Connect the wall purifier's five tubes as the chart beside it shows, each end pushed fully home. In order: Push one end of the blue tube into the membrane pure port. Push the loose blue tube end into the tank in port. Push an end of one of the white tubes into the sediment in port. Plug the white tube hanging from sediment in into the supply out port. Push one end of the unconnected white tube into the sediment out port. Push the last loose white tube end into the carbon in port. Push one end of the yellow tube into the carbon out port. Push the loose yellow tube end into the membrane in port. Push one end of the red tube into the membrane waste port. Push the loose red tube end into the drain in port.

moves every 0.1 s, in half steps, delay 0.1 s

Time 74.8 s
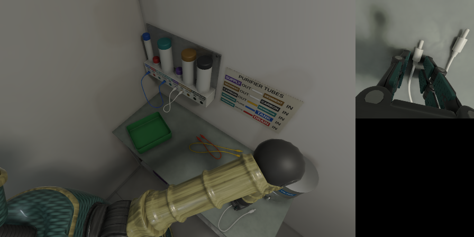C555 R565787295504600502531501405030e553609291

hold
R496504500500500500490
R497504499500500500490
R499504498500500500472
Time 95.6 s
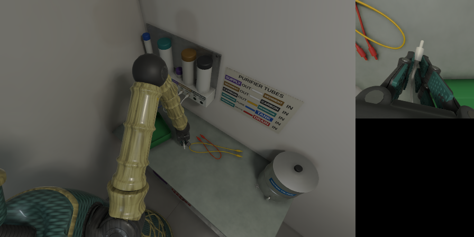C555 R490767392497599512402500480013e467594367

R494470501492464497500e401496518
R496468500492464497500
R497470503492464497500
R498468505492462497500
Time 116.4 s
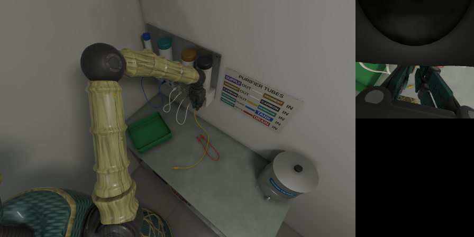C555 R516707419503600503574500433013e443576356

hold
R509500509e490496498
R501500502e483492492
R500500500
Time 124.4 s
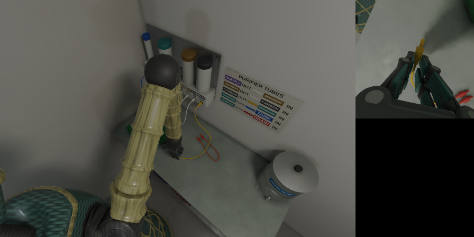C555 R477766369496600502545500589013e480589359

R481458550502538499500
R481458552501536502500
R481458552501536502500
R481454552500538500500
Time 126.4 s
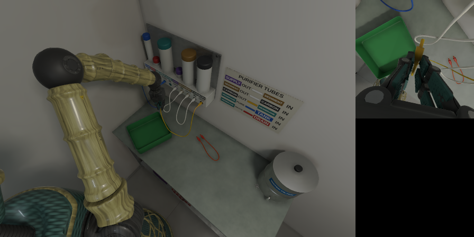C555 R458711431502600505595499469013e411575350

R497468558502536499500e499514513
R501470556500538500500e506512515
R499470557500538500500e505514515
R503482557503534501500e518516521
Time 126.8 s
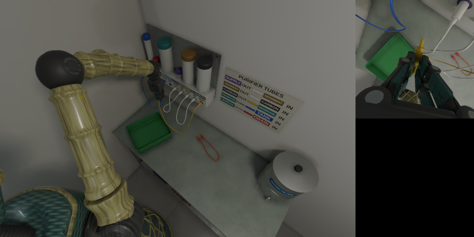C555 R458704443504600504583499444013e412578353

R511502554502526499500e523526532
R518516545502518499500e519530533
R517522529e512526527
R510516513
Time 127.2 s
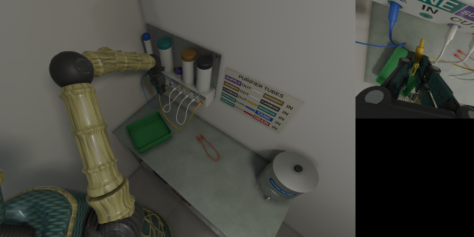C555 R461707453505600504574499433013e415583359

R503506501
hold
hold
hold
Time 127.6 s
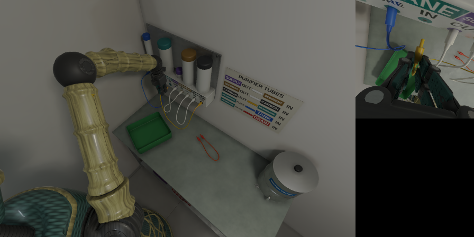C555 R461707453505600505574500433013e416584360

R502500510
R506498519
R512498527499500503500
R517500529
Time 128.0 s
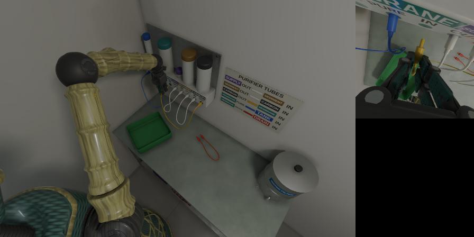C555 R463707457504600504574500433013e418586362

R520502526
R518500521
R514498518
R518500521
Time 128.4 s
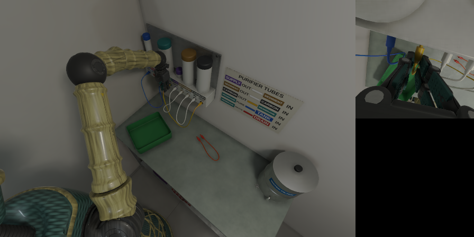C555 R466707461503600503574500432013e422589365

R520500526
R522500525
hold
hold
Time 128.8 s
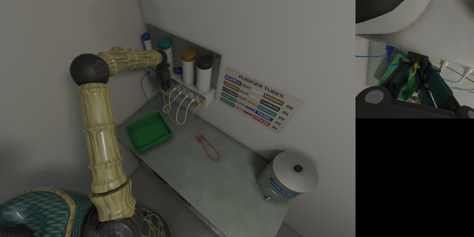C555 R467707462502600502573500432013e424591367

hold
hold
hold
hold
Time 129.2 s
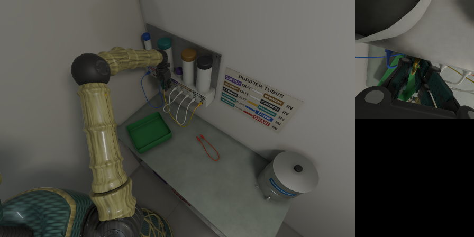C555 R467707462502600502573500432013e424591367

R507500510
R501500502
R498500501
hold
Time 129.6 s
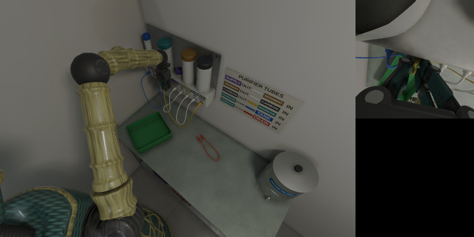C555 R467707462503600503574500432013e423589366

R498500501
hold
R496500502503498497517
R498500501
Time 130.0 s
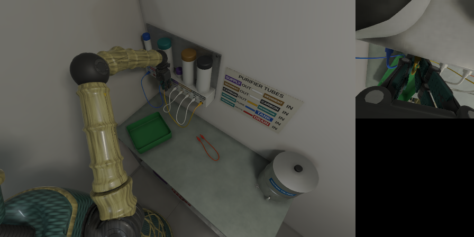C555 R467707463503600504574500433016e422589366

R498498501
R498488496500500500500
R494478487
R492468466500496500500
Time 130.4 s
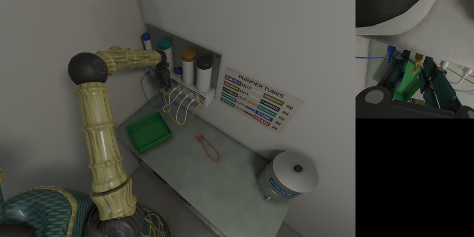C555 R467705462504600504574500433030e421588364

R492464442500490500500
R503478418500482500500e499442448
R517500401500476500500e514444448
R528516396498474501500e533446451
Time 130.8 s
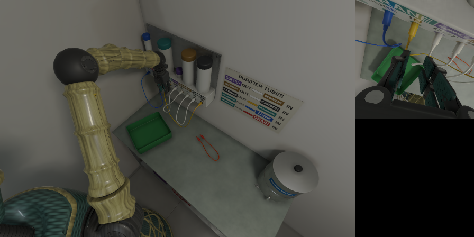C555 R467701445504600505582500443030e422576354

R532522394498472501500e544448452
R531526397498470501500e550454456
R533526396498470501500
R535532401498470501500
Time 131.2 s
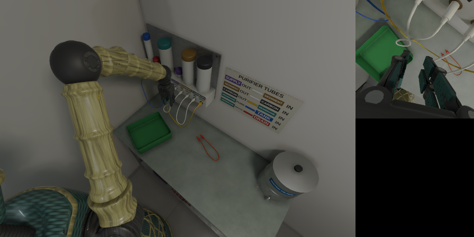C555 R475707423502600506592500462030e433566344

R539540406497470499500
R544548411497470499500
R547554418498470501500
R551562427498470501500
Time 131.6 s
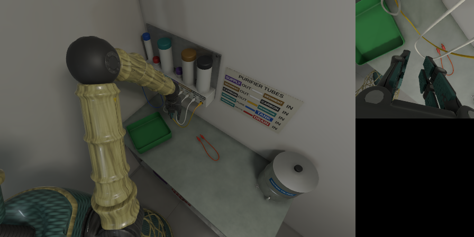C555 R484717404500600505599500484030e451562339

R555570436499472498500
R557578451499472498500
R558584463498472501500
R561588475498470501500
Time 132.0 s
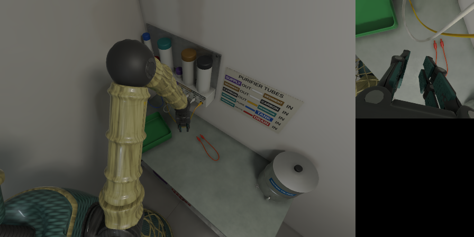C555 R497734393499600505600501505030e473569341

R562588486499470498500
R559590496499470498500
R557588505500470500500
R557588514500468500500
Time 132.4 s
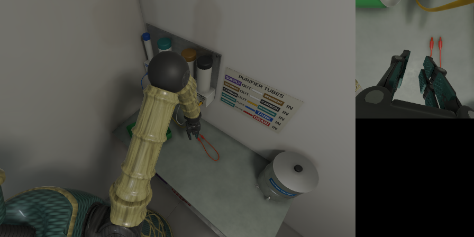C555 R510753392498600504596501528030e493584348

R557586521502470499500
R551580526502472499500
R541566528501476497500
R528544523499484498500
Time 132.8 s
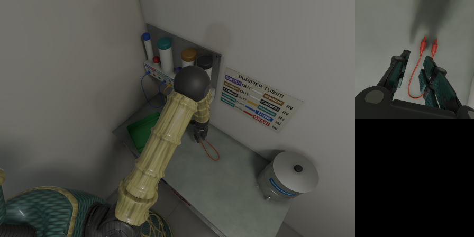C555 R521771398498600503588501547030e506601354

R515526513500490500500
R507510506502496499500
hold
hold
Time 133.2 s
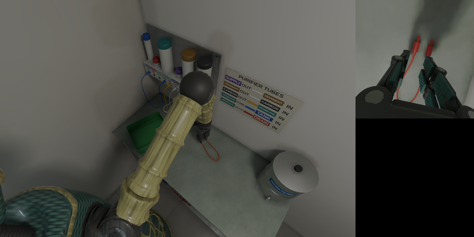C555 R524774399498600503586500551030e508606355

hold
hold
hold
R497498499
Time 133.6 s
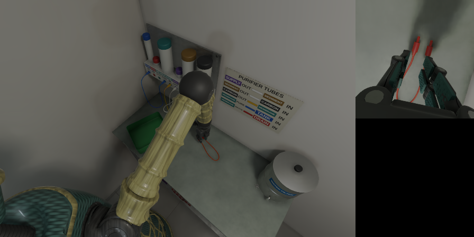C555 R524774400498600504586500551030e508606355

hold
hold
R498498501
hold
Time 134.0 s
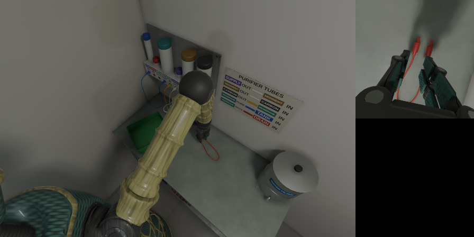C555 R523774400498600504586500551030e508605355

hold
R497506499
R495516498
R495532498
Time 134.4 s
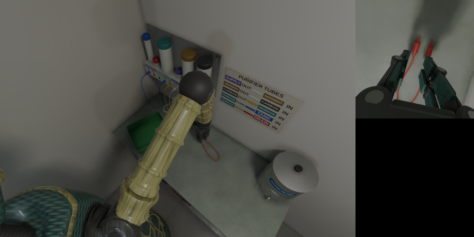C555 R523776399498600503586500551030e508607356

R493542499503498501500
R492544497
R495538498
R495530498
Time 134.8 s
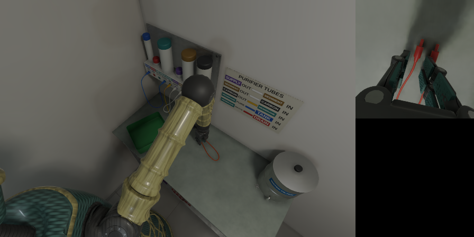C555 R522785399497600504585500552030e510614359

R496520500
hold
hold
R500506500
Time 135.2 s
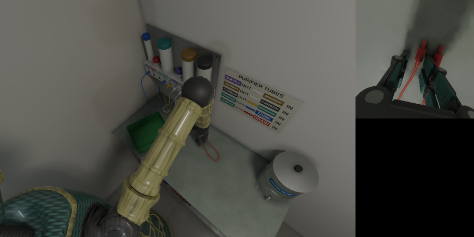C555 R521787399497600504585500552030e510616360

hold
R500506500500500500490
R500506500502500499490
R500506500503500501490
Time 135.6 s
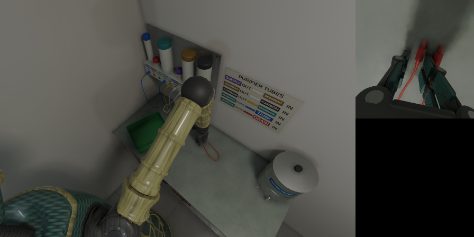C555 R521787399498600504585500552020e509616360

R500506500503500501480
hold
hold
hold
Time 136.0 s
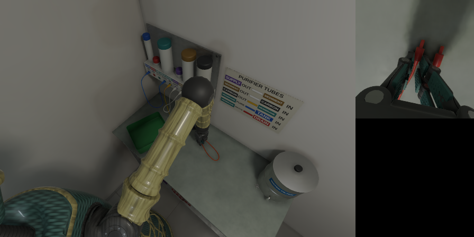C555 R521787399497600504585500552013e510616360

hold
R501504502500500500500
R501492502
R502476499
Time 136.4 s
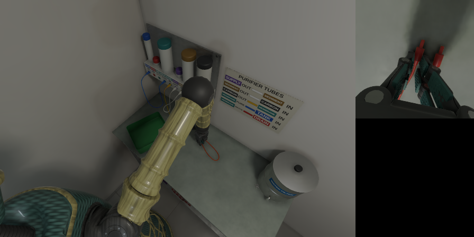C555 R521787399497600504585500552013e510615360

R500448489500502500500
R497422477500506500500e483430471
R494406461500510500500
R494402446500512500500
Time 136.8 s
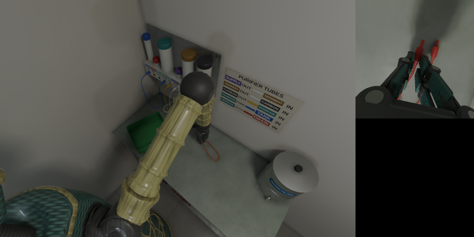C555 R521772395497600505587500548013e507602353

R495404439500514500500
R496404436498514501500
R494404437498514501500
R493404440498514501500
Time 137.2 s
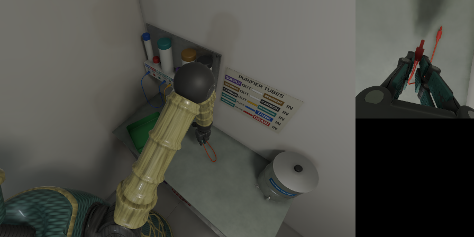C555 R521751382498600506592500539013e504582338

R493402440497514499500
R493402440497514499500
R489400446498514501500
R482396453498516501500
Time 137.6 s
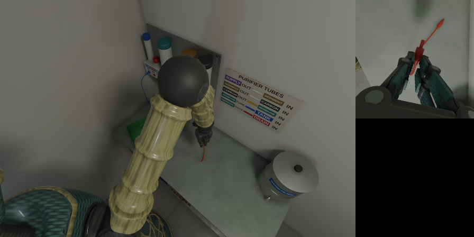C555 R519731369498600506596500530013e495564320

R472394466498516501500
R463394481500516500500e409434433
R455396496498518501500
R448400510498518501500
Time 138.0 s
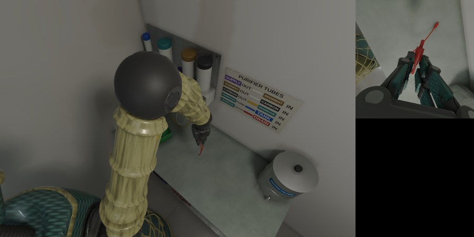C555 R512708364499600506598500517013e477550305

R441406526498516501500
R436412539500516500500
R432420550500516500500
R428426556501514502500
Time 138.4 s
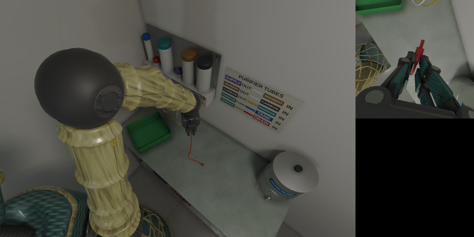C555 R499689371501600506600499505013e455543299

R429428557501514502500
R432430558501514502500
R430428559501514502500
R428428560501512502500
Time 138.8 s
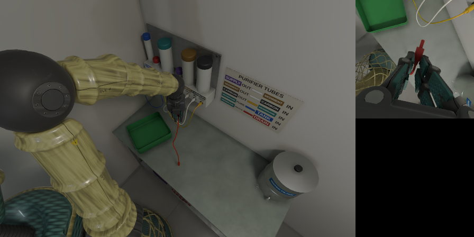C555 R484674383501600506600500494013e438542297

R428430560500512500500
R430430559500514500500e424508505
R427434558501516502500e427512508
R424440560501516502500e431514513
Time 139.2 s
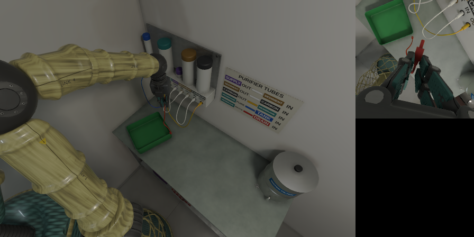C555 R469659395502600506599499484013e421543297

R417456560501516502500
R411478561501520502500
R415516555500522500500e454522534
R422550545500520500500e495512533
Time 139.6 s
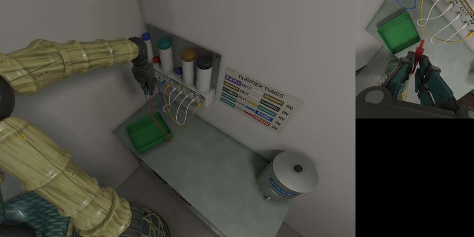C555 R450654408503600506595499470013e407548303

R438580532503518501500e514510537
R454596520503516501500e522512545
R464602527501516502500e520520559
R468598542501516502500e505532576
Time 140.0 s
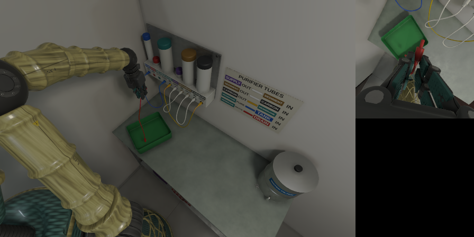C555 R439673414503600506591500458013e410551313

R475590563500516500500e495544588
R485580579502518499500e514546592
R496564591502518499500e521550591
R506550598503516501500e511558589
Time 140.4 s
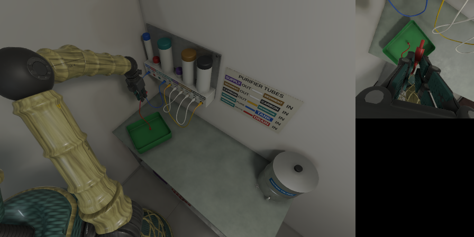C555 R435690430504600505584499446013e411561333

R508540603503514501500e503564586
R509534610502514499500e504566583
R512528611502514499500
R517528608502512499500
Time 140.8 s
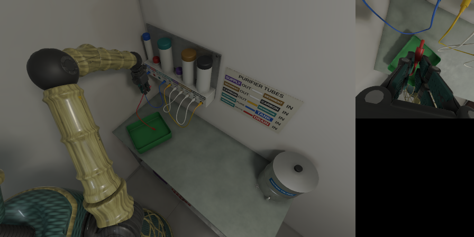C555 R436698453504600504578499437013e412576352

R523532592504510498500
R526538574504508498500
R521534548
R515524524
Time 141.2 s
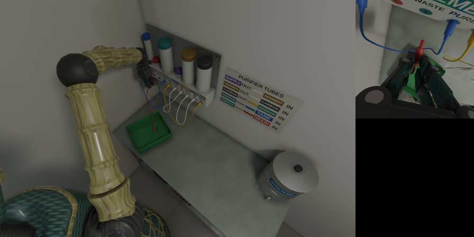C555 R441706470505600505574499433013e416589364

R510510507
hold
hold
R500498500
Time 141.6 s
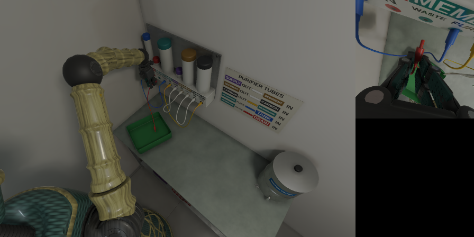C555 R442707471505600506574500433013e417590365

hold
hold
R502500499
hold
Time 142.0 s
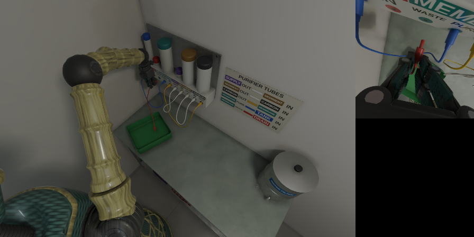C555 R442707471505600506574500433013e417590365

hold
hold
R503498507
R508498518
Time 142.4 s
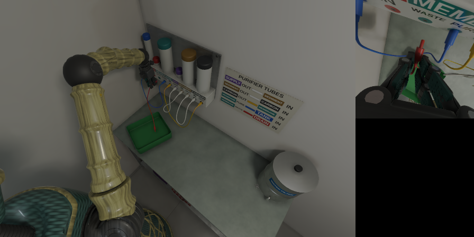C555 R442707471505600506574500433013e417591366

R514500527499500503500
R517502529
R518500527
R518498521
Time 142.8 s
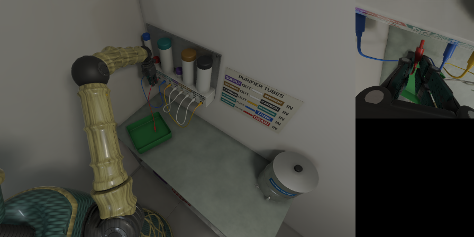C555 R446707477504600505574500433013e421595370

R516500517
R517500519
R519500522
R520500522
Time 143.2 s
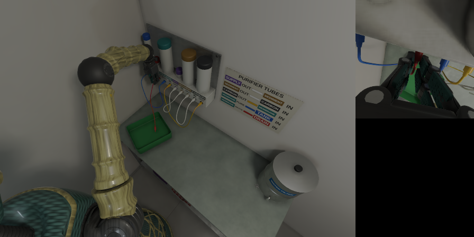C555 R448707480503600504574500433013e424598372

hold
R514502516
R514502516
hold
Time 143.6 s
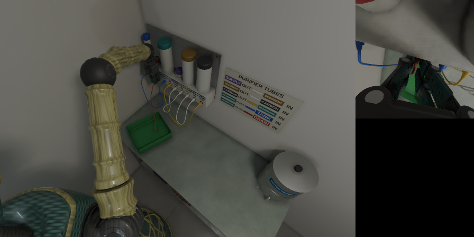C555 R448707480503600503574500433013e425599373

R513502514
R506502508
R500502500
R499502498505500496500
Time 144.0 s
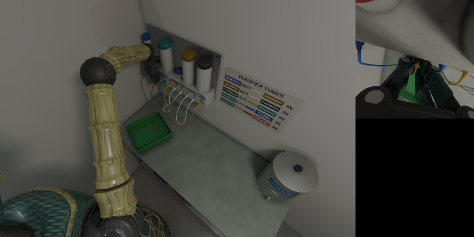C555 R448707480503600504574500433013e424598372

R499500498
R497500499
hold
hold
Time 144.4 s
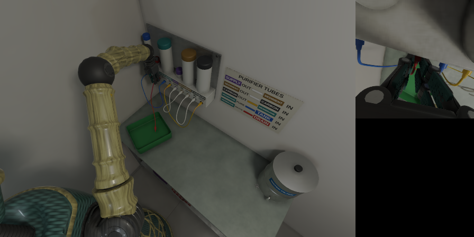C555 R448707480504600505574500433013e423597371

hold
R498500501502500499517
R498498501
R496490495
